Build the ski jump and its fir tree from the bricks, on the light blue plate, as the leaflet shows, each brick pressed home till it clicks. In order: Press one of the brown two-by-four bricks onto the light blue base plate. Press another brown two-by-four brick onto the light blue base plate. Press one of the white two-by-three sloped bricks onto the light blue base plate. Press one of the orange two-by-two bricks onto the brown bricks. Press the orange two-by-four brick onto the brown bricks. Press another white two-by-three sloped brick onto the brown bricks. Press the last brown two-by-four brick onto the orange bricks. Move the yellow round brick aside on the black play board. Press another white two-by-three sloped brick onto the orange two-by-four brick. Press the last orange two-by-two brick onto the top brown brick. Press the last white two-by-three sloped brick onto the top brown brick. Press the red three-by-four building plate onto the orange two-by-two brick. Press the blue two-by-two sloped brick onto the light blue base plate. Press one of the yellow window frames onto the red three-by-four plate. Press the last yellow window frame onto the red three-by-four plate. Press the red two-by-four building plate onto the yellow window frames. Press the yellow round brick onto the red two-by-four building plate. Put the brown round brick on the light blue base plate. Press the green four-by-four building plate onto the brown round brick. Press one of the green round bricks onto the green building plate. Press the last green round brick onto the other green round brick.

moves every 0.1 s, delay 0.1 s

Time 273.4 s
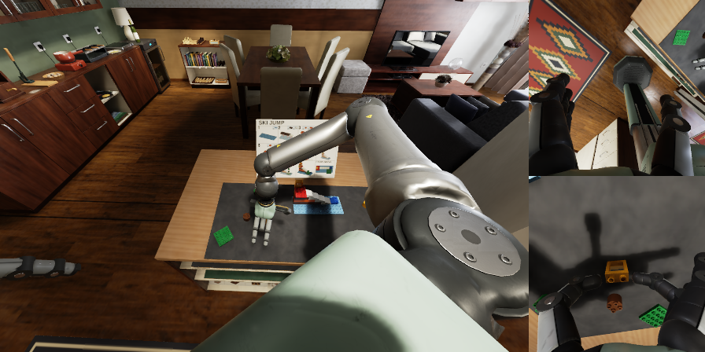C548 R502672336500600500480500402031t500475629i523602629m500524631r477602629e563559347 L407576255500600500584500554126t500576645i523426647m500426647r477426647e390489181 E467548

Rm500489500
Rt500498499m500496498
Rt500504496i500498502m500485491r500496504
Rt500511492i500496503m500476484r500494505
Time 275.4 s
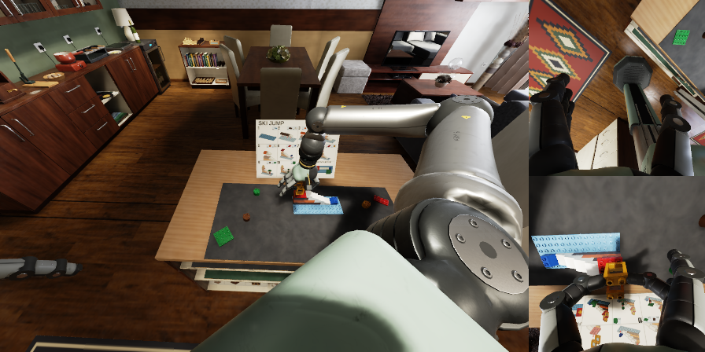C548 R539647359500600500400500500025t500477628i523578645m500520630r477583643e601549330 L407575255500600499584501554126t500576645i523426647m500426647r477426647e389489181 E467548

R501503500500501500500r500497501
hold
hold
Rr500497501
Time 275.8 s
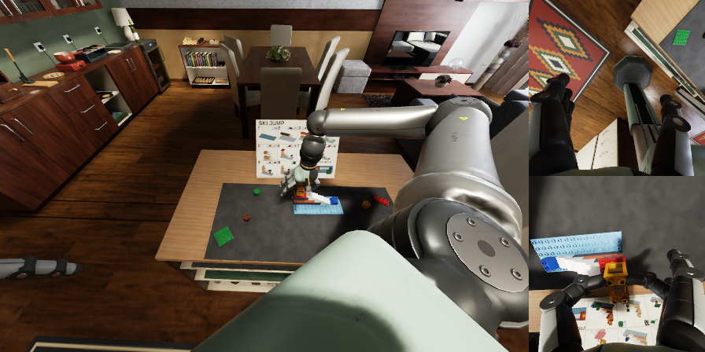C548 R539647359500600500400500500025t500477628i523578645m500520630r477581644e601549330 L407575255500600499584501554126t500576645i523426647m500426647r477426647e389489181 E467548

hold
R499499498
hold
hold
hold
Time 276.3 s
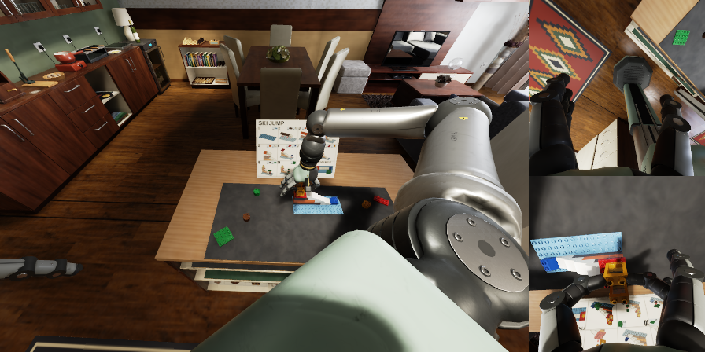C548 R539647359500600500400500500025t500477628i523578645m500520630r477578645e601549330 L407575255500600499584501554126t500576645i523426647m500426647r477426647e389489181 E467548

R499500498
R499501498501500499500
R499502498
R500502497
R500501497
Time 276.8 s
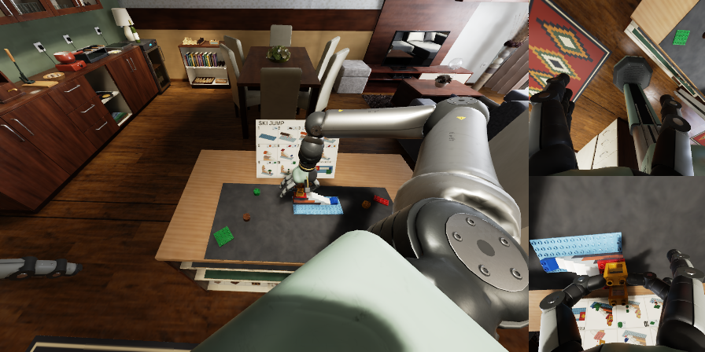C548 R538648358501600501400501500025t500477628i523578645m500520630r477578645e600550330 L407575255500600499584501554126t500576645i523426647m500426647r477426647e389489181 E467548

R500501498
hold
hold
R500503499
R500505499
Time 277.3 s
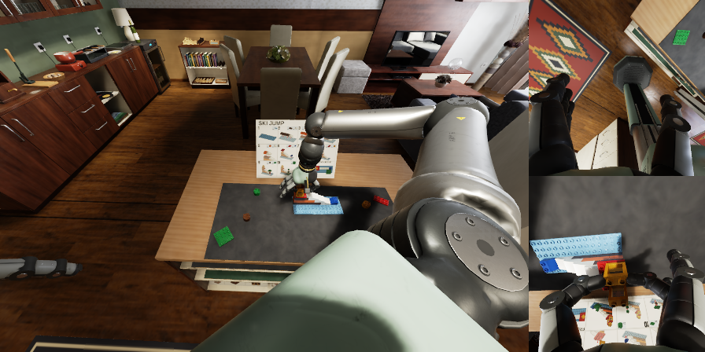C548 R538649358501600501400501500026t500477628i523578645m500520630r477578645e600550331 L407575255500600499584501554126t500576645i523426647m500426647r477426647e389489181 E467548

R500506499
R500506499
R500506499
hold
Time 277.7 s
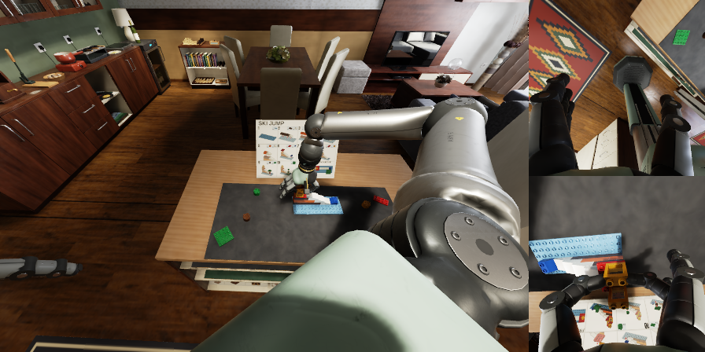C548 R538650359501600501400501500026t500476628i523578645m500520630r477578645e600550331 L407575255500600500584500554126t500576645i523426647m500426647r477426647e389489182 E467548

hold
R500502499
R501500499t500513495m500479489
Rt500505498m500492497
Rt500499500m500499500
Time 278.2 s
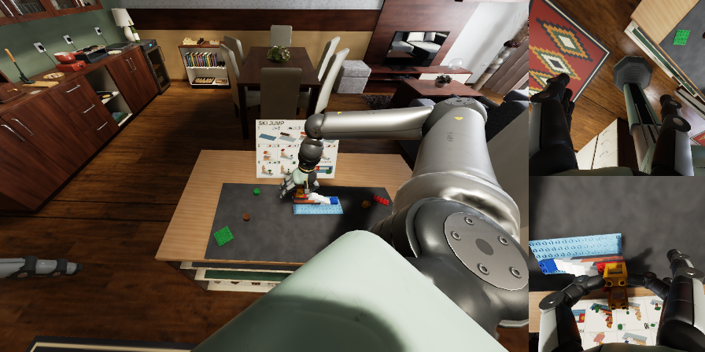C548 R538649358501600501400501500026t500476628i523578645m500519630r477578645e600550331 L407575255500600499584501554126t500576645i523426647m500426647r477426647e389489181 E467548

Rm500501500
Rt500499500
Rt500499500
Rt500497500m500502500
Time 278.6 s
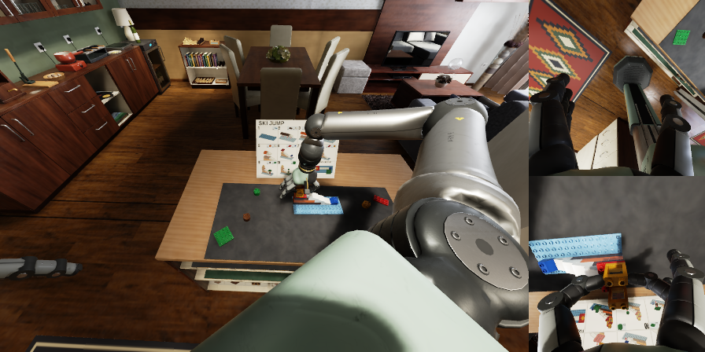C548 R538650358501600501400501500029t500474628i523578645m500521630r477578645e600550331 L407575255500600499584501554126t500576645i523426647m500426647r477426647e389489181 E467548

R500499499t500495500i500508496m500506500r500508496
Rt500495501i500514492m500507500r500516491
Rt500498501i500516491m500504500r500516490
Rt500500501i500513491r500515490
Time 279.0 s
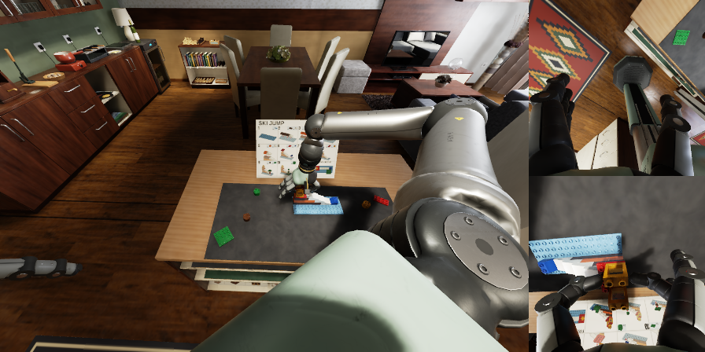C548 R538650358501600500400501500039t500470628i523587640m500527630r477589639e600550331 L407575255500600499584501554126t500576645i523426647m500426647r477426647e389489181 E467548

Rt500501501i500511491
R500497499i500505496m500501500r500507495
R500488499i500507494
R502477500r500502498
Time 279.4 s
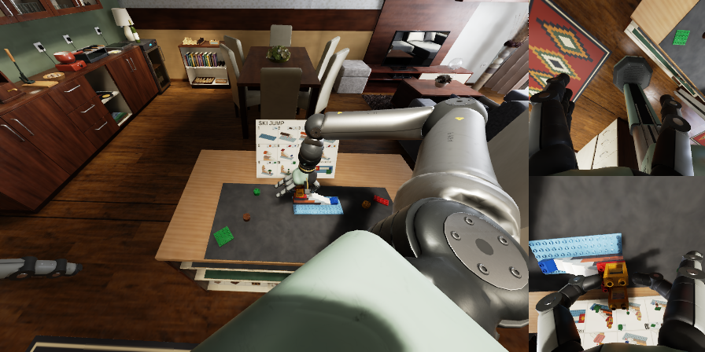C548 R538649358501600500400501500039t500471629i523597634m500528630r477601630e601550330 L407575255500600499584501554126t500576645i523426647m500426647r477426647e389489181 E467548

R513470507500497500500
R526469515500492500500t500499500i500503497
R540478523500488500500i500503497r500503497
R550489528501486500500i500503497
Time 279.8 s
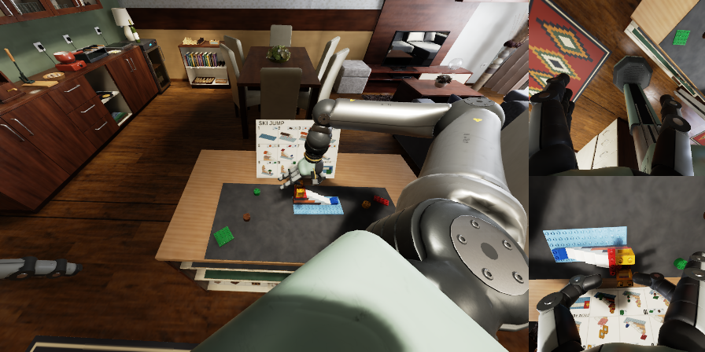C548 R549636365500600500401500489040t500471629i523600631m500528630r477600632e607549325 L407575255500600499584500554126t500576645i523426647m500426647r477426647e389489181 E467548

R554497528501484500500
R556502526500483499500
R556505522501484499500
R558508517501483499500
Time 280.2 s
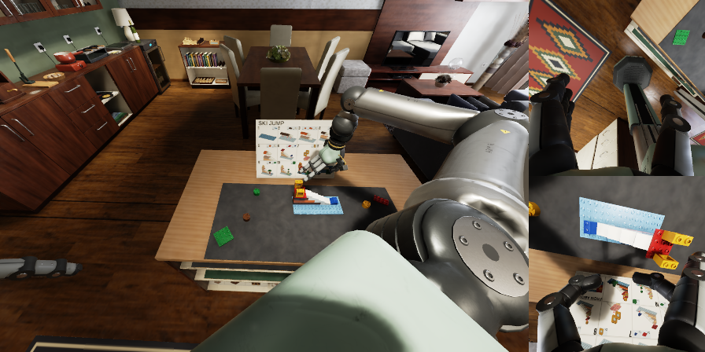C548 R573636376499600500406499466040t500470629i523600631m500528630r477600631e613551317 L407575255500600499584501554126t500576645i523426647m500426647r477426647e389489181 E467548

R560511511501483499500
R559513505501483499500
R560515499502483499500
R558516494502483499500e511508483
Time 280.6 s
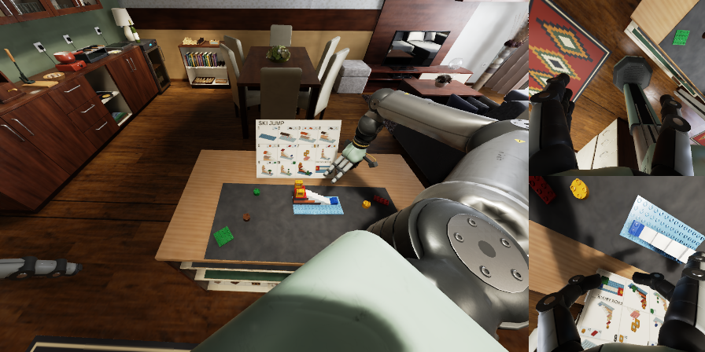C548 R599642379500600500418500443040t500470629i523600631m500528630r477601631e618553311 L407575255500600499584501554126t500576645i523426647m500426647r477426647e389489181 E467548

R558519488501484499500
R554521485501485499500
R553524482501485499500
R549526481501486500500
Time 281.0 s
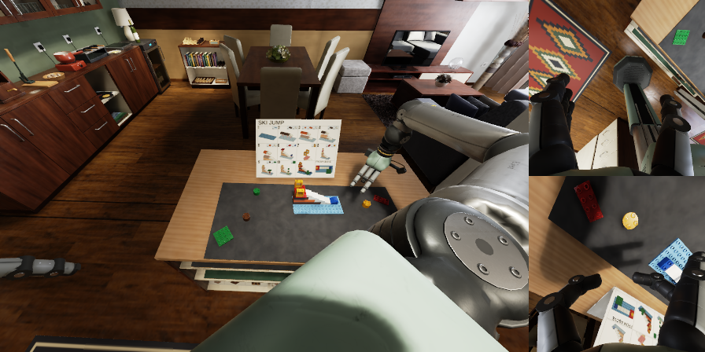C548 R624651374500600500434500425040t500470629i523600631m500528630r477601631e622555304 L407574255500600499584501554126t500576645i523426647m500426647r477426647e389489181 E467548

R545531481500487500500
R537533483500489499500
R523530489501493499500
R511523494501497500500
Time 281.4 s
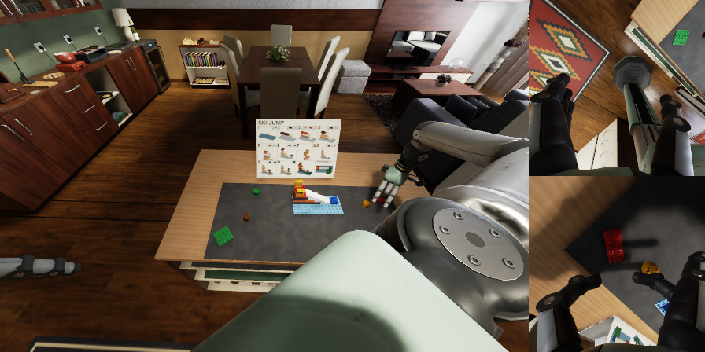C548 R640665367500600499447499415041t500470629i523600631m500528630r477601631e622555305 L407574255500600499584501554126t500576645i523426647m500426647r477426647e389489181 E467548

R504513496
hold
hold
hold
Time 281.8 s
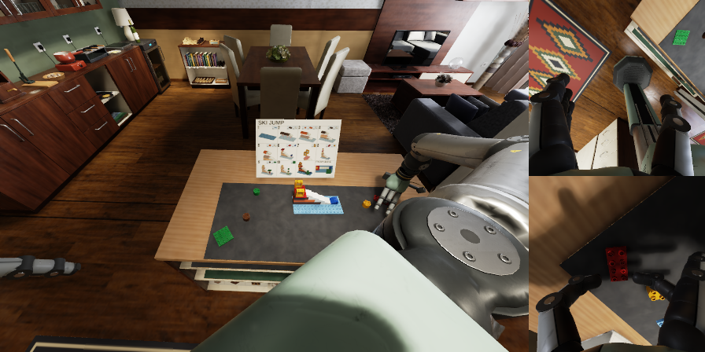C548 R641669366500600500447500415041t500470629i523600631m500528630r477601631e621556306 L407575255500600499584501554126t500576645i523426647m500426647r477426647e389489181 E467548

hold
hold
R499504498500499500500
R498509497500498500500
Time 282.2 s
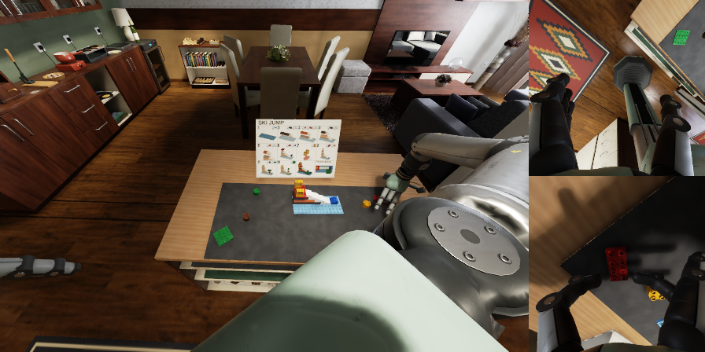C548 R641670366500600500448500415041t500470629i523600631m500528630r477601631e621556306 L407574255500600499584501554126t500576645i523426647m500426647r477426647e389489181 E467548

R499512498500498500500e494498509
R499514498e492498512
R499513498
R499508499501499499500t500502500i500503498m500499500r500502498
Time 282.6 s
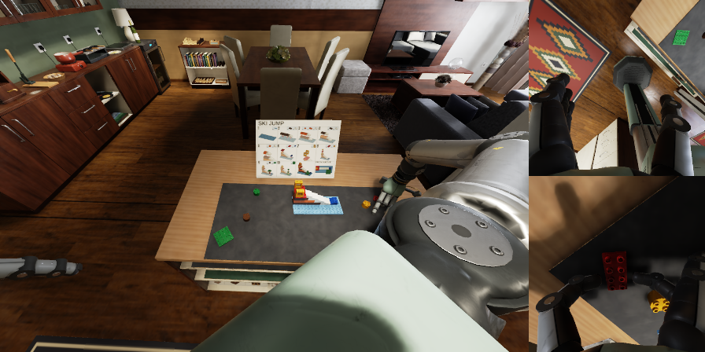C548 R641677366500600500449499414041t500470629i523600631m500528630r477601631e618557310 L407576255500600499584501554126t500576645i523426647m500426647r477426647e389489181 E467548

R500503498t500506500m500495500
R500500498500500500500t500509500m500492500
Rt500511500m500489501
Rt500509500m500490500
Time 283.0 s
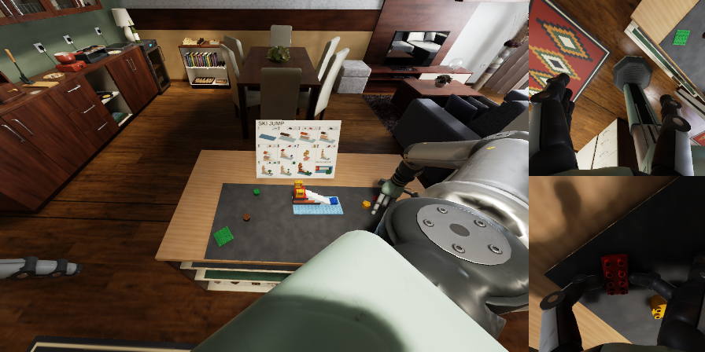C548 R641678366500600500450500414027t500478629i523602629m500522631r477600632e618557311 L407576255500600499584500554126t500576645i523426647m500426647r477426647e389489181 E467548

Rt500496499m500499499
Rt500498498i500497503m500495497r500501499
Ri500494505r500499501
Rt500503499i500494505m500494498r500498502
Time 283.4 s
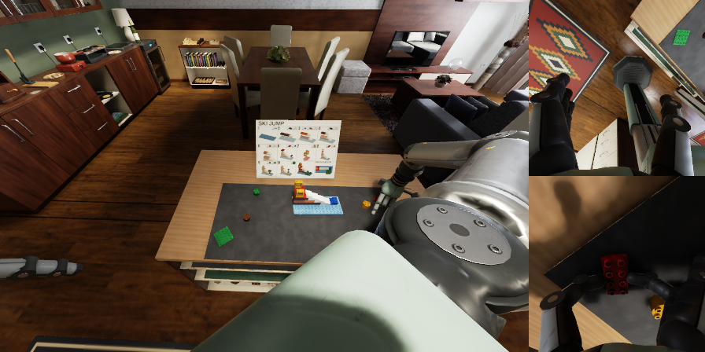C548 R641678366500600499450500414027t500475628i523600631m500520630r477599632e618557311 L407575255500600499584501554126t500576645i523426647m500426647r477426647e389489182 E467548

R500498499r500497502
R500497500i500494505m500496499
R500497500i500494505r500498502
R500495500t500503499m500496499r500495504
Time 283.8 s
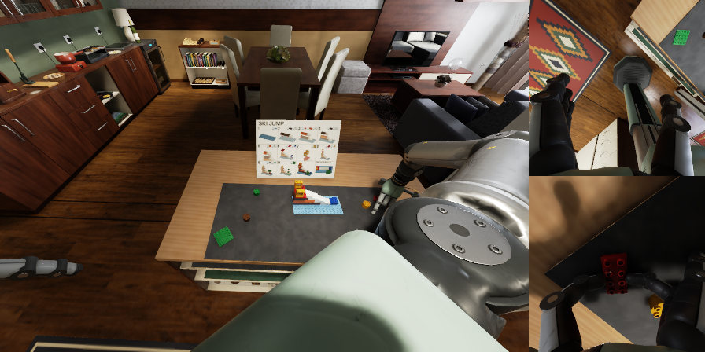C548 R641677366500600499450500414025t500476629i523597634m500519630r477597634e618557311 L407576255500600499584501554126t500576645i523426647m500426647r477426647e389489182 E467548

R500486499t500504499i500498502m500495499
R499475499501500500500m500494498r500497502
R494463502501502500500t500505498i500499500m500493497r500498501
R485456506500505500500t500506498i500498501m500491497r500497502
